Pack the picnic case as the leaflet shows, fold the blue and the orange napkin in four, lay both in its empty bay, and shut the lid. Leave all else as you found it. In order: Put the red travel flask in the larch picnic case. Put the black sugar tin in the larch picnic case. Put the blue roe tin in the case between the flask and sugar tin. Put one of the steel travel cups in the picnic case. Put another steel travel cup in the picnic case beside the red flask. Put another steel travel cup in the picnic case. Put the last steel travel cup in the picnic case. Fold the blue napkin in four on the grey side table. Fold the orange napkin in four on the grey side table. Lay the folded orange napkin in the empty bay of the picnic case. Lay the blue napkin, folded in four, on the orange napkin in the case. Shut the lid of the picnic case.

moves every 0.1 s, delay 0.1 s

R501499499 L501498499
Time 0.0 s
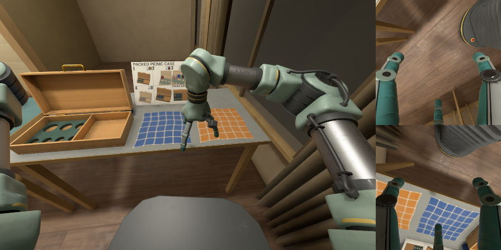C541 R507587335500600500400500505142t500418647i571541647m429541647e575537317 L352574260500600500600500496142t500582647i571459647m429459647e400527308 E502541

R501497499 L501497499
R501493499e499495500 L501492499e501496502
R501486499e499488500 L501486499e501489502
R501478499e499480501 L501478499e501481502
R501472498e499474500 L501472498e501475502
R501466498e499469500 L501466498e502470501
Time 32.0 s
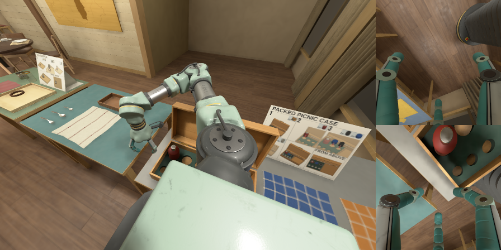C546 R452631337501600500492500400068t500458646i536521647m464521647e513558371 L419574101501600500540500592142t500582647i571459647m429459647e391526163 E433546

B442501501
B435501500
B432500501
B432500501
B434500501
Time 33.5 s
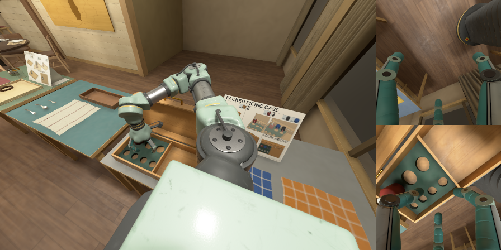C546 R450631338500600500492500400068t500458646i536521647m464521647e512558371 L417574102501600500540500592142t500582647i571459647m429459647e390527163 E433546

hold
hold
hold
hold
hold
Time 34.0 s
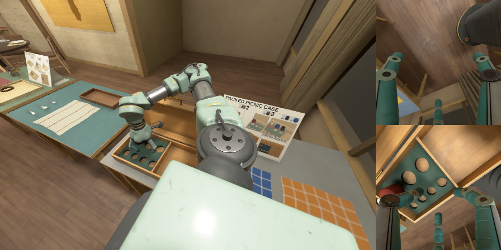C546 R450630338500600500492500400068t500458646i536521647m464521647e510558372 L418574102500600500540500592142t500582647i571459647m429459647e389527163 E433546

hold
hold
hold
R512490501500499500500
R523481504 L501499500
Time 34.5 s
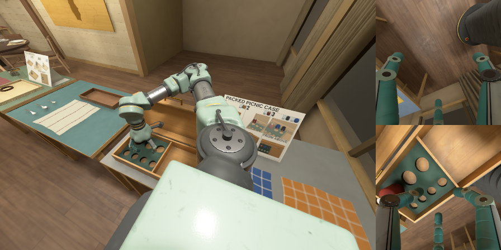C546 R450630338500600500492500400068t500458646i536521647m464521647e511558372 L418574102500600500540500592142t500582647i571459647m429459647e389527163 E433546

R538468507500498500500
R549460509500497500500
R556455511500496500500
R558454513500496500500
R558454516500496500500
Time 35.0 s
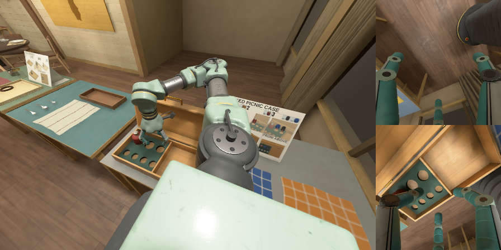C546 R469615341500600500496500400068t500458646i536521647m464521647e533553371 L418574102500600500540500592142t500582647i571459647m429459647e389527163 E433546

R556454520500496500500
R555455525500496499500
R553457530500496499500
R550459537500496499500
R546462544500496499500
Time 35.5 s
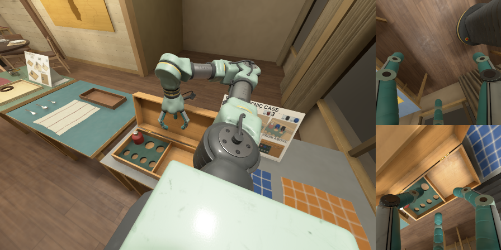C546 R488600350499600500501500400068t500458646i536521647m464521647e554554364 L417574102500600500540500592142t500582647i571459647m429459647e389527164 E433546

R542467552500496500500e530502483
R538473557500496500500e524495487
R533480563500495500500e517490489 Le500500501
R530488566501495499500e511483492
R528500568501495499500e505484496
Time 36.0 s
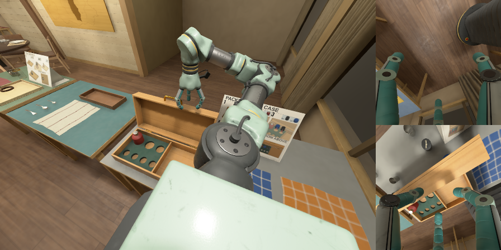C546 R503588372499600499506499400068t500458646i536521647m464521647e568555357 L417574102500600500540500592142t500582647i571459647m429459647e388527164 E433546

R527511566501495499500
R526527560501495500500
R525541552501495500500
R524554540502495500500
R522562529502495500500
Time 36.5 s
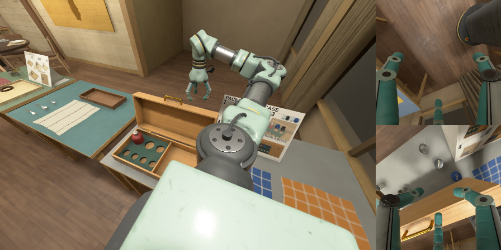C546 R515599398500600499514499401068t500458646i536521647m464521647e570551355 L417574102500600500540500592142t500582647i571459647m429459647e389527164 E433546

R521567519502495500500e505514497 Le500500501
R519570511501496500500e504516497 Le500500501
R518571505501496500500e503517497
R516570501
R514566499501497500500
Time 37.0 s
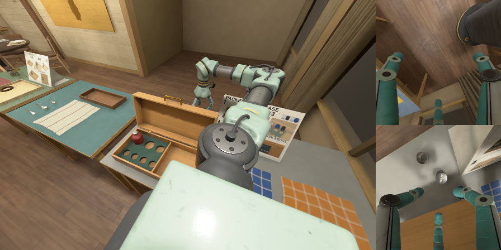C546 R522627403500600500520500402068t500458646i536521647m464521647e572557354 L417573102500600500540500592142t500582647i571459647m429459647e389527164 E433546

R511560497
R508549497
R506537497500499500500
R504522498
hold
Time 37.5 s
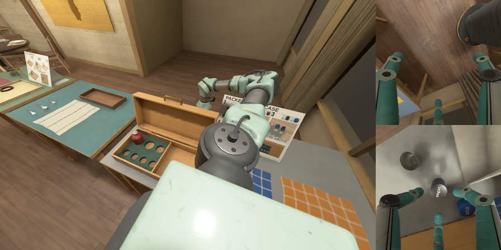C546 R525646403500600500522500402068t500458646i536521647m464521647e570559355 L417574102500600500540500592142t500582647i571459647m429459647e389527164 E433546

hold
hold
hold
R499511498e497505501
R498522497
R498531497
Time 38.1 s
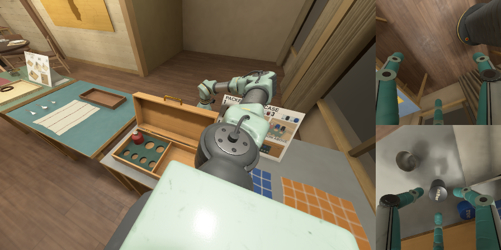C546 R526649402500600500522500403068t500458646i536521647m464521647e569560356 L417574102500600500540500592142t500582647i571459647m429459647e389527164 E433546

R499529498e484499510
R500520498e486497509
R501510499
hold
Rt500504500i497498500m504498500
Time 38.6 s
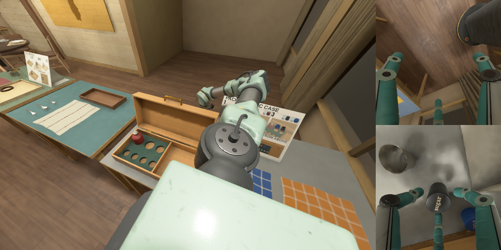C546 R525659402500600500522500402068t500458646i536521647m464521647e564560359 L417574102500600500540500592142t500582647i571459647m429459647e389527163 E433546

Rt500505500i496497500m504497500
Ri496497500m504497500
Rt500505500i496497500m504497500
Rt500505500i496497500m504498500
Rt500505500i495498500m505498500
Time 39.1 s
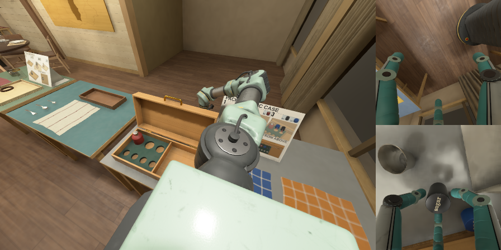C546 R525659402500600500522500402055t500465646i531518647m469518647e564560359 L417574102500600500540500592142t500582647i571459647m429459647e389527164 E433546

Rt500505500i495498500m504498500
Rt500505500i495498500m504497500
Rt500505500i496497500m504497500
Rt500502499i497498499m503498499
Rt500505498i492495497m508495497
Rt500510496i487492494m513492494
Rt500511496i486492494m514492494
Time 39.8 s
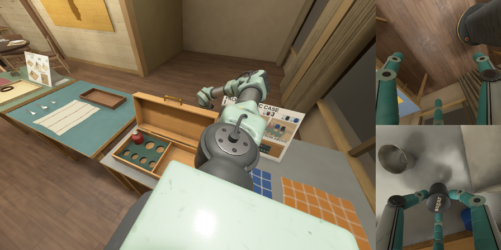C546 R525659402500600500522500402046t500469646i526515647m473516647e564560359 L417574102500600500540500592142t500582647i571459647m429459647e389527164 E433546

hold
Ri487493495
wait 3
R500485499e510504494
R500470498
R501451498
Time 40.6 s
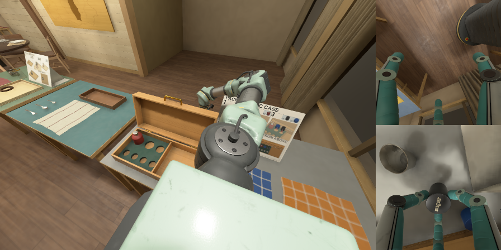C546 R525657402500600500522500403045t500470646i526515646m474515646e565560358 L417573102500600500540500592142t500582647i571459647m429459647e389526163 E433546

R501436499
R499428499500501500500
R496425498500502500500e512487492
R493425497500502500500e508489496
R491425496500503500500
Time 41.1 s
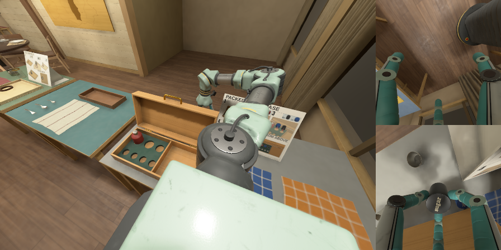C546 R524628402500600500521500402044t500470646i526515646m474515646e573555353 L417572102500600500540500592142t500582647i571459647m429459647e389525164 E433546

R491426494500503500500
R490427492500504500500
R489427489500505500500
R488427486500505500500e492485505
R487428481500506500500e490485506
